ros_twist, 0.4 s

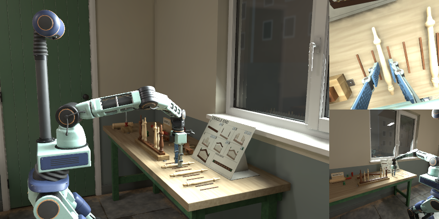R 627 102 26, 0 0 -100, 1 -100 0, 30. Base. Camera -91 -1441 592, 38 92 -15, 93 -38 0

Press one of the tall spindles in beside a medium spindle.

twist: {linear: {x: 0.000, y: 0.001, z: -0.001}, angular: {x: 0.00, y: 0.00, z: 0.00}}
gripper: {position: 0.000}
cmd_vel: {linear: {x: 0.000, y: 0.000}, angular: {z: 0.000}}
